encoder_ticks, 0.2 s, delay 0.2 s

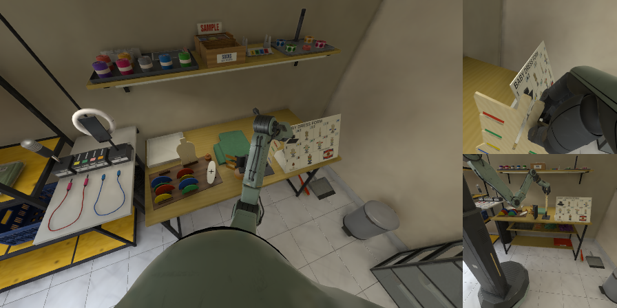R joints 25 31 108 -24 -96 53, 650 -339 1128, 39 -4 -92, 11 -99 9, 0, tips 21 47 148, 32 65 150, 7 64 150, -14 52 67. Torso joints 702. Base. Head -10 49. Camera 107 -14 1679, 64 -11 -76, -17 -99 0
2335,2402,3278,1776,950,2649,0,21,47,148,32,65,150,7,64,150,-14,52,67,702,0,0,2048,1935,2608

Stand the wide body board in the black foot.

2329,2405,3257,1763,953,2645,0,22,77,134,27,48,142,7,50,142,-14,52,67,702,0,0,2048,1935,2608
